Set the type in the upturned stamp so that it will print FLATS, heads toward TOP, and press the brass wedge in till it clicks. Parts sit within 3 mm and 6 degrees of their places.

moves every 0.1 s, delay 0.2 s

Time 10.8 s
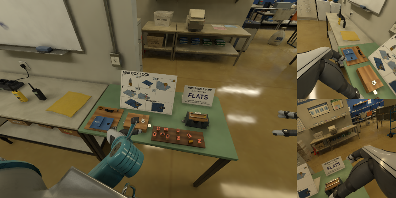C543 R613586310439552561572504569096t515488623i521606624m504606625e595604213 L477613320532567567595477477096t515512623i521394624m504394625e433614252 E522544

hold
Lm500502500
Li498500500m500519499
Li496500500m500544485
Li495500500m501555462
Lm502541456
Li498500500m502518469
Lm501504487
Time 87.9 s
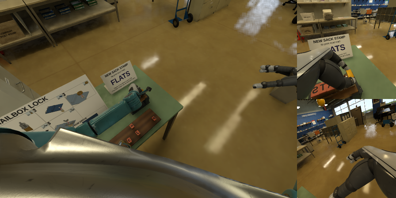C557 R602581327433552553564504577096t515488623i521606624m504606625e596600228 L490650361547579540565500424010t515471624i515435625m507456563e431606273 E516557

L499504498
L499505498
L499506499
L499506500
L499506500
L500505500
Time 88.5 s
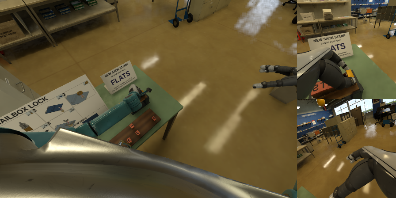C557 R602581327433552553564504577096t515488623i521606624m504606625e596600228 L490653361546579540565500424010t515471624i515435625m507456563e432607272 E516557

L500504500
L500503500
hold
hold
hold
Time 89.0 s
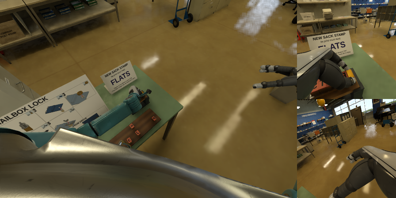C557 R602581327433552553564504577096t515488623i521606624m504606625e596600228 L490655361546579540565500424010t515471624i515435625m507456563e432607272 E516557

Lt500492498i501507498
Lt500499500i500501500
Lt500501500i500499500
Lt500502500i500499500
Lt500502500i500498500
Lt500502500i500498500
Lt500506500i500495500m500501503
Lt500505500m500501507
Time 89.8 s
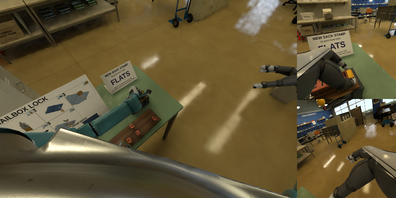C557 R602581327433552553564504577096t515488623i521606624m504606625e596600228 L490655361546579540565500424014t515474625i515433626m507456563e432607272 E516557

Lm499501509
hold
Lm500500502
Lm500500502
L500498500499500501500m500500502
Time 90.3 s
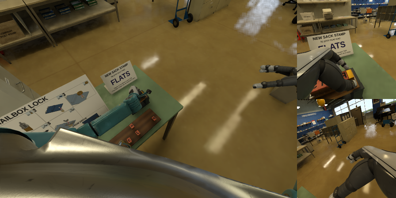C557 R602581327433552553564504577096t515488623i521606624m504606625e596600228 L490655361546579540565500424021t515479625i515428626m506457571e432607272 E516557

L501492500497499503500
L501487503494499508500m500499502
L499486507487500516500
L498488510481501521500
L497493513479500524500
L497498513481500522500e530481538
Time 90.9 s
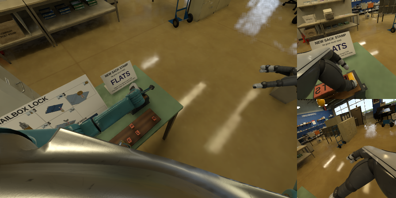C557 R602581327433552553564504577096t515488623i521606624m504606625e597600228 L489650362532590528566500425022t515479625i515428626m506457574e438604281 E516557

L497501509487500515500
L497503505493500508500
hold
hold
hold
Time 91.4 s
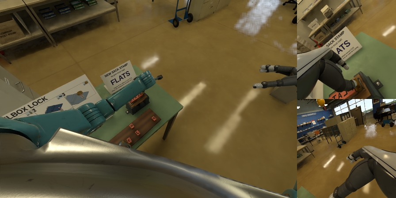C557 R602581327433552553564504577096t515488623i521606624m504606625e597599228 L486650366505600504565500424022t515479625i515428626m506456574e448598292 E516557

hold
L500502500
L501506501
L501509501
L501507501
L500509500t502499500
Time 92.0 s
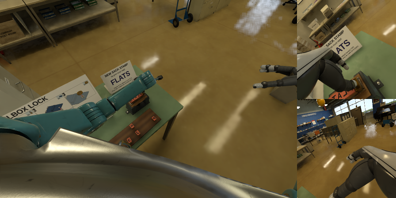C557 R602581327433552553564504577096t515488623i521606624m504606625e597600228 L486651366505600505565500424022t515479625i515428626m506456574e448598292 E516557

L499510500
hold
L499511499t504499500
hold
Lt505499501
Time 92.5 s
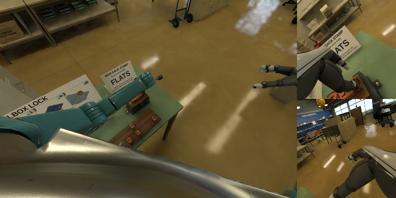C557 R602581327433552553564504577096t515488623i521606624m504606625e597600229 L487652367506600505565499424022t513479624i515428626m506456574e449597293 E516557

L499511499
Lt506499501
hold
Lt506499501
Lt507499501
L500496500500500501500t507504501i500496500
L498483497501499500500t508511501i500490500
L495469493504499499500t502517500i500486500
L489464485505500497500t497518499i500483499
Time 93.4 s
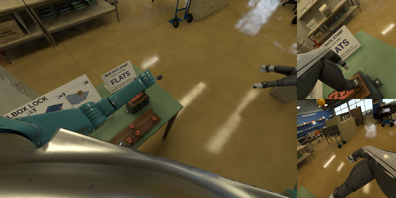C557 R602581327433552553564504577096t515488623i521606624m504606625e596599228 L487649366507600504565499424027t519482625i515423626m506456574e448598292 E516557

L485464478506500494500t495517499i500483499
L482469474508500491500t496517499i500484499
L479474470509500490500t498513498i501487498e459509472
L476478467510500489500
L475482465510500489500
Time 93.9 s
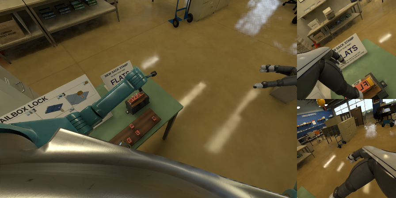C557 R602581327433552553564504577096t515488623i521606624m504606625e597599228 L479631355519597517565500424068t515509624i515396624m506456574e431603282 E516557

L476487465510500489500i500497499
L480491472509500490500t500501500
L489496485
L497499496
hold
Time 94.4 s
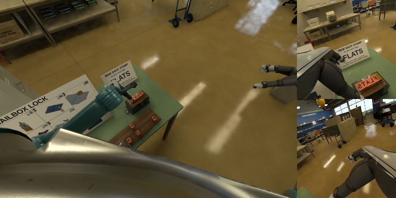C557 R602581327433552553564504577096t515488623i521606624m504606625e597600229 L469625341535588531565501424071t515513623i516396624m506456574e413603264 E516557

hold
hold
hold
hold
hold
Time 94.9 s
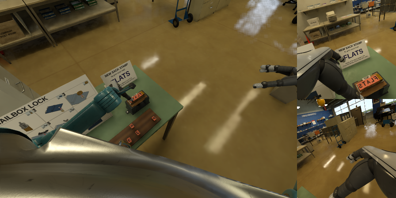C557 R602581327433552553564504577096t515488623i521606624m504606625e597599228 L469625341535588531565501424072t515513623i516395624m506456574e413603264 E516557

hold
hold
hold
hold
hold
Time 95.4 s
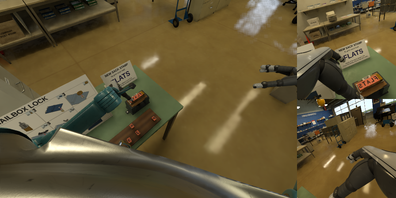C557 R602581327433552553564504577096t515488623i521606624m504606625e597599228 L469625341535588531565501424072t515513623i516395624m506456574e413603264 E516557

hold
hold
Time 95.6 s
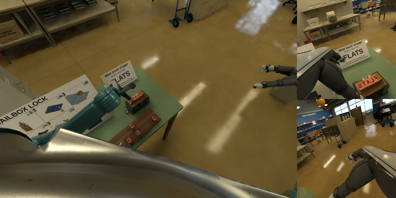C557 R602581327433552553564504577096t515488623i521606624m504606625e597599228 L469625341535588531565501424072t515513623i516395624m506456574e413603264 E516557

hold
hold
hold
hold
hold
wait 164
done
